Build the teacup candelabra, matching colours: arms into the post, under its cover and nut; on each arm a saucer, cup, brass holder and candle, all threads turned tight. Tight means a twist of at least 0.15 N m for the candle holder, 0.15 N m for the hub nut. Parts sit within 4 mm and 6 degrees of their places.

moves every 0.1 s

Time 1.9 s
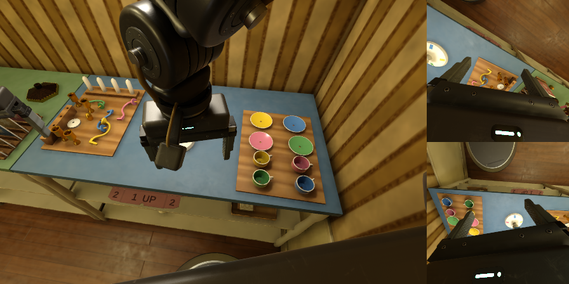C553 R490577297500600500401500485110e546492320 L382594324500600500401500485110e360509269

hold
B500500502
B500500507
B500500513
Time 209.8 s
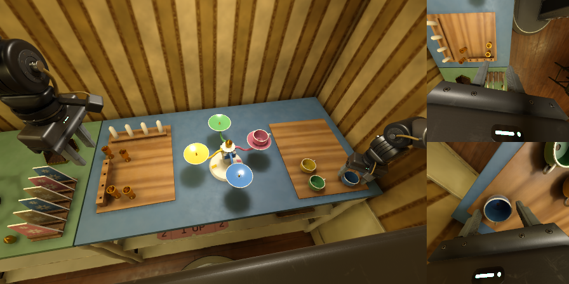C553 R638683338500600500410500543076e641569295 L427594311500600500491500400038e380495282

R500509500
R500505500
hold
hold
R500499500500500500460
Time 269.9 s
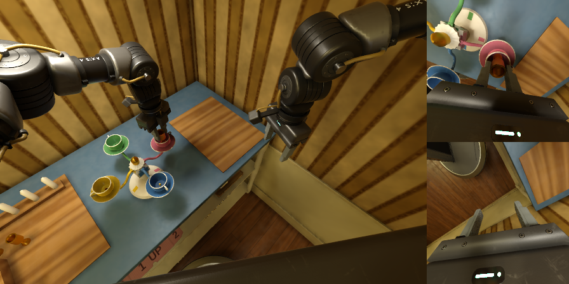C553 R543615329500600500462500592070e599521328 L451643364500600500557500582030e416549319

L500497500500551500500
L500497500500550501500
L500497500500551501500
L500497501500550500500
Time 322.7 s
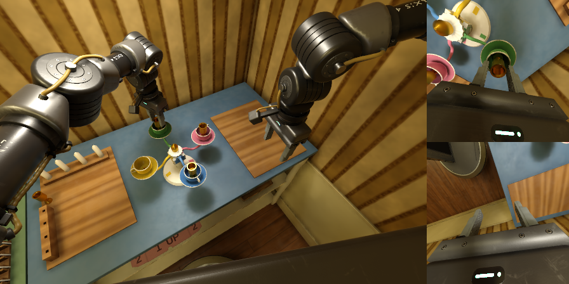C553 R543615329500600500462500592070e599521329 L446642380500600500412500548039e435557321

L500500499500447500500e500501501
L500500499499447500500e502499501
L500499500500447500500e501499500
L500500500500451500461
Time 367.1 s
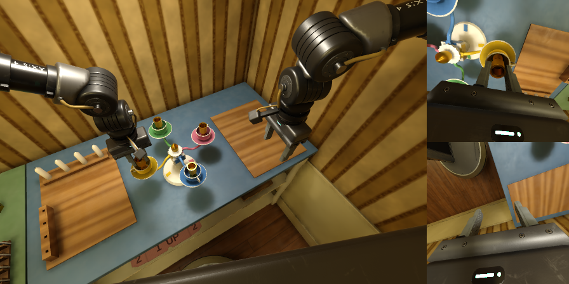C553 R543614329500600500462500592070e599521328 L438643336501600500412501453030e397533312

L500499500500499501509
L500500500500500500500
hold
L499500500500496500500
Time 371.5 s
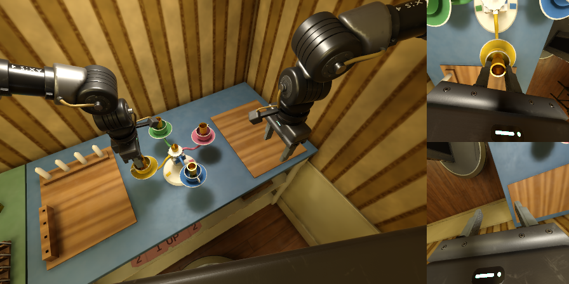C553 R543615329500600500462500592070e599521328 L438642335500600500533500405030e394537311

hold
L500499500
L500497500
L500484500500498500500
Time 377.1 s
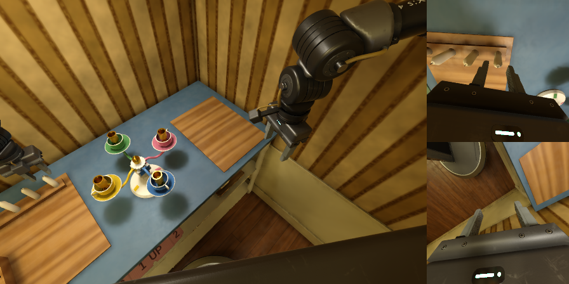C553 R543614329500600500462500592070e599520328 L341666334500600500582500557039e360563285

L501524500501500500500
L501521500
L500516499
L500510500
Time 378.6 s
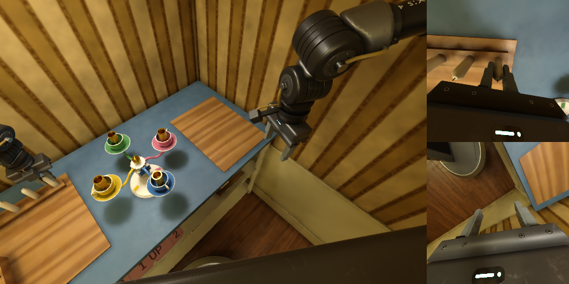C553 R543614329500600500462500592070e599520328 L341676334500600500582500557019e364571287

L500485500
L500468500500501500500
L500454499500504500500
L501448498500507500500e485458490
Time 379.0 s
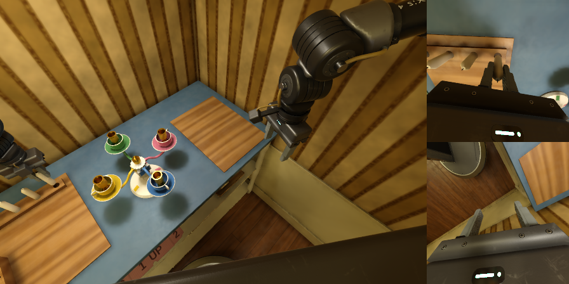C553 R543614329500600500462500592070e599520328 L341665334500600501584500555019e359562284

L500444499499509500500e490459491
L501443500499510500500e490468490
L506445502499511500500e493470491
L512448503500512499500
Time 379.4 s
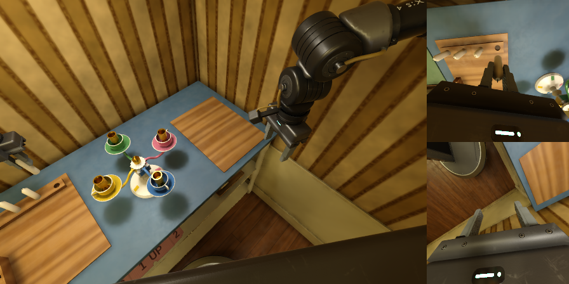C553 R543614329500600500462500592070e599520328 L342642334500600501591500542019e355547279

L524453506500513499500
L535460508499513500500
L545472511499512500500e510478510
L551482513500512500500
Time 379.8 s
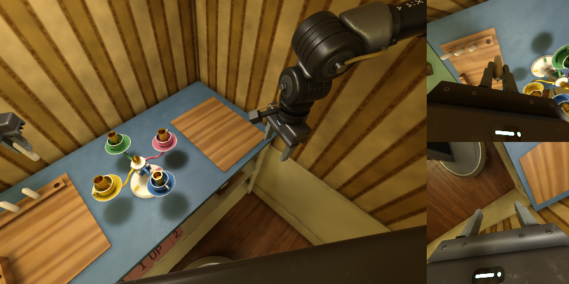C553 R543614329500600500462500592070e599520329 L356625338500600500597500525019e356536280

L553490514500511500500
L553495514500510499500
L554498514500510499500
L554498514500510500500
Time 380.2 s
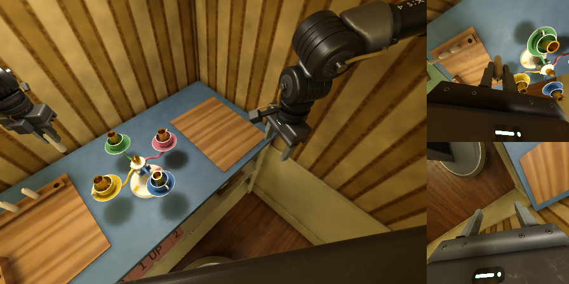C553 R543614329500600500462500592070e599520328 L378622343500600500600500509019e363533287

L555498514500510500500
L554498514500510500500
L555498514500510499500e530495526
L554498514500509499500
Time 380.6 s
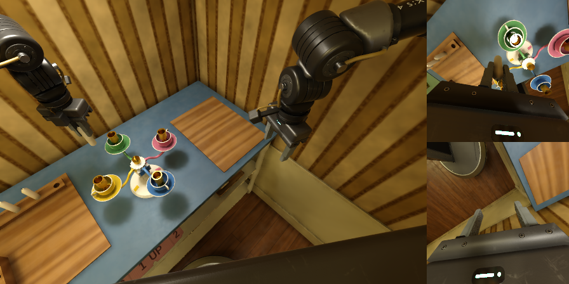C553 R543614329500600500462500592070e598520328 L401622349500600500600500494019e374532298

L554497514500510500500
L554498513500510500500
L554497514500510500500
L554498514500510500500
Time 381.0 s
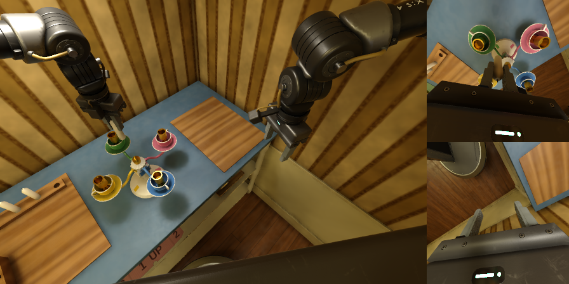C553 R543614329500600500462500592070e599520328 L425621355500600500598500480019e390531309

L554497514500510499500
L553498513500509499500
L544498511501508500500
L537499509501507500500
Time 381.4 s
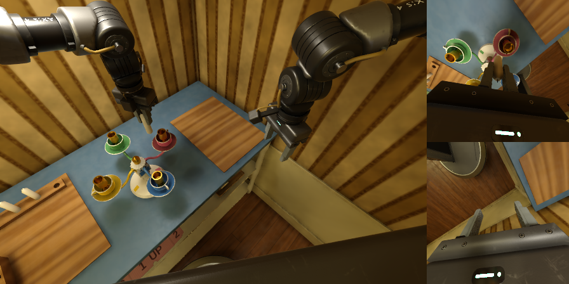C553 R543614329500600500462500592070e598520328 L446620360500600500594500467019e408532316

L520499505
hold
L499499500
hold
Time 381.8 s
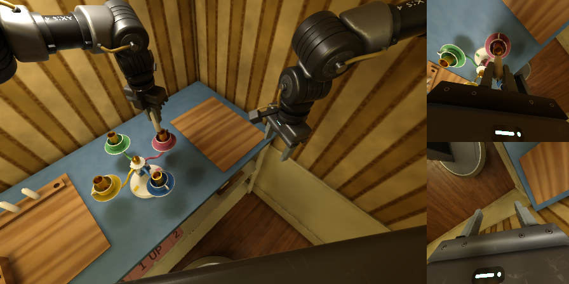C553 R543614329500600500462500592070e598520328 L452620362501600500593500464019e413532317

hold
hold
L502507506501500501500
L503514510502500501500
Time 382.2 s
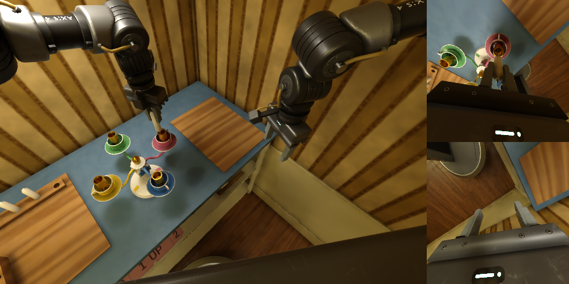C553 R543614329500600500462500592070e598520329 L452621363500600501593500464019e414532317

L502517508
L501515503
L500513500
L500512500
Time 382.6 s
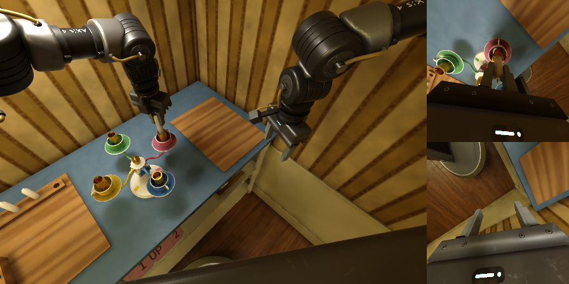C553 R543614329500600500462500592070e599520328 L452627364500600502593501464019e416537318

L500513500
L500513500
L500508500
hold
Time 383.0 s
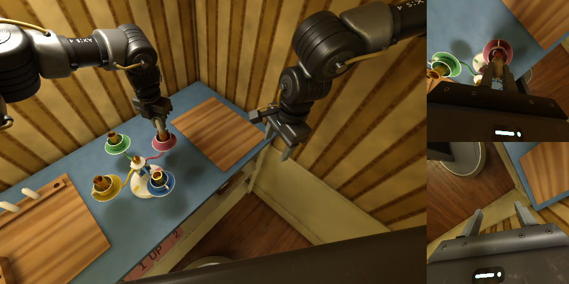C553 R543614329500600500462500592070e599520328 L452632364500600502593501464019e416540319

hold
L500500500500500500515
hold
hold
hold
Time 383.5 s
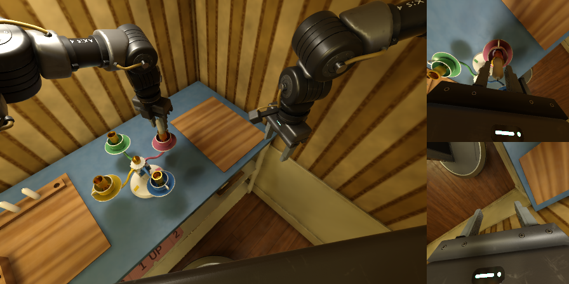C553 R543614329500600500462500592070e599520328 L452632365500600502593501464034e417540319

L500497499
L500483499
L499466499
L494457498500498500500e492469493
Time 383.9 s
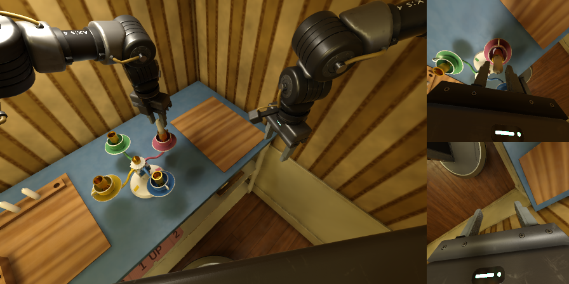C553 R543614329500600500462500592070e599520328 L452625364500600502593501464034e416536318

L487459495500495500506e486467490
L471473489500491500500e472475487
L455488484500488500500e458486484
L446497482500487499500e454489481
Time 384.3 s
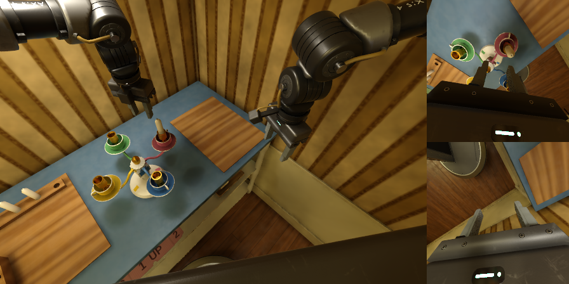C553 R543614329500600500462500592070e598521329 L441613361499600503597501475040e404525313

L444499481499488499500e455491478
L446499481499488500500e457496477
L447499480499488500500e457501476
L448499481500489500500e460499474
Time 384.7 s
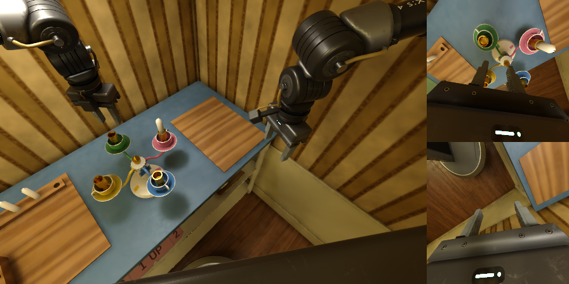C553 R543614329500600500462500592070e599520328 L418613353500600502600500493040e385523303

L447500481500488500500
L446501481499488500500
L446500481499488500500
L446500481500488500500
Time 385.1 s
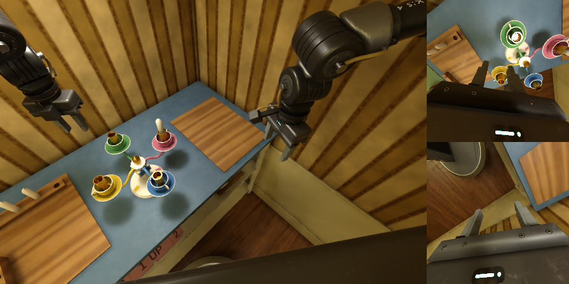C553 R543614329500600500462500592070e599520328 L395613345500600501599500511040e370524292

L447500481500488500500
L448500481500489500500
L446500481500488500500
L446500481500488500500e482502475
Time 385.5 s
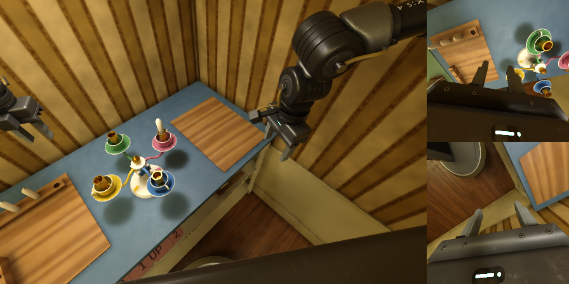C553 R543614329500600500462500592070e599520328 L372613337500600502596499528040e358526279

L446500481499488500500
L448501481499488501500
L448503481500488501500
L449510482500487500500
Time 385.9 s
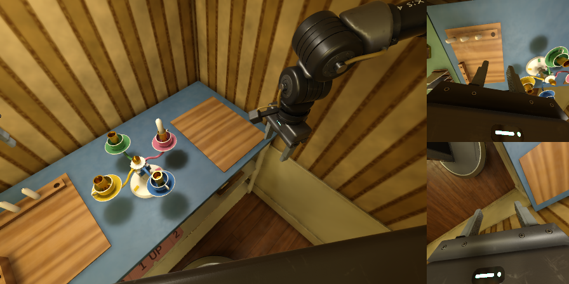C553 R543614329500600500462500592070e599520328 L349613329500600501590499544040e352528269

L451519483500485500500
L458531485499484500500
L467542489499484501500
L480550494500485501500
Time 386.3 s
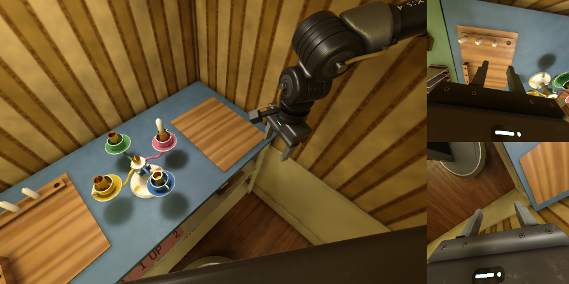C553 R543614329500600500462500592070e599520329 L331626323501600500577500564040e349537268

L491554497500487501500
L498556499500488500500e501540508
L501554501501488500500
L501549500501489500500
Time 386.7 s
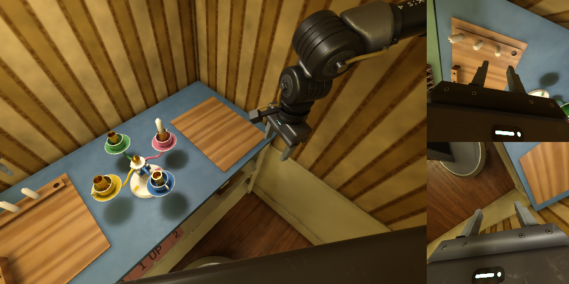C553 R543614329500600500462500592070e599520328 L329649322500600500564500577040e350552271

L500538501500492501500
L500522500
L501507500500499500500
hold
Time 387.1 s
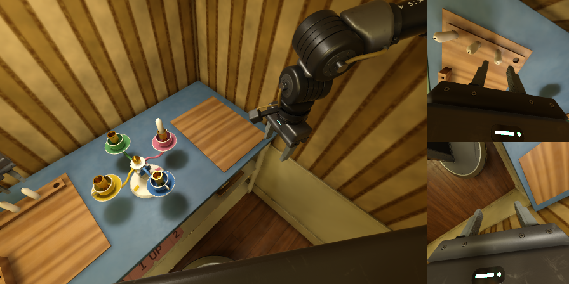C553 R543614329500600500462500592070e599520328 L329659322500600499558500581040e352559273

hold
hold
hold
L500510500501499500500
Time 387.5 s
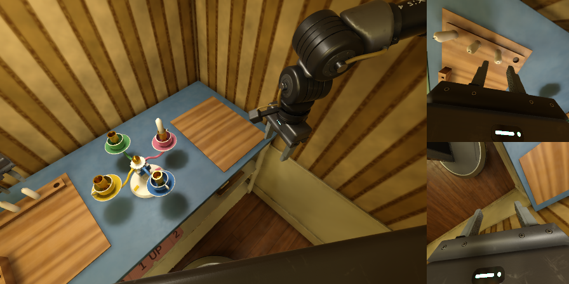C553 R543614329500600500462500592070e599520328 L329659322500600500558500581040e352559273

L501520500501498500500
L501525500
L500525501
L500524500
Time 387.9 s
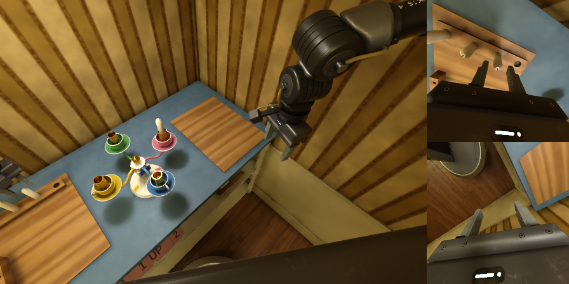C553 R543614329500600500462500592070e599520328 L329669322500600500557499582040e354565276

L500521499
L500515500
L500509500
L500505500
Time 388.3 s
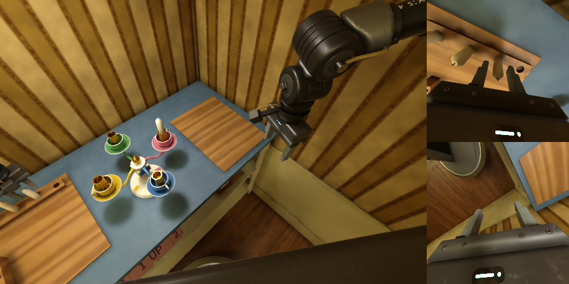C553 R543614329500600500462500592070e599520328 L329676322500600500557499582040e357571278

hold
hold
L500499500500500500460
hold
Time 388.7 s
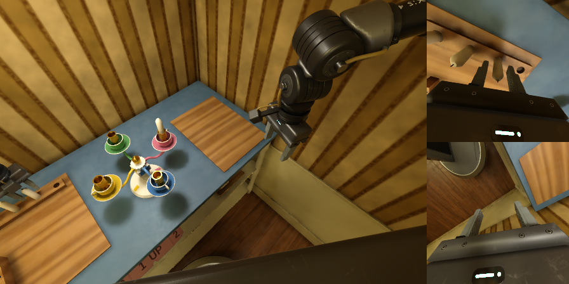C553 R543614329500600500462500592070e599520328 L329676322500600501557499582038e357571278

hold
hold
hold
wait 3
L502485499
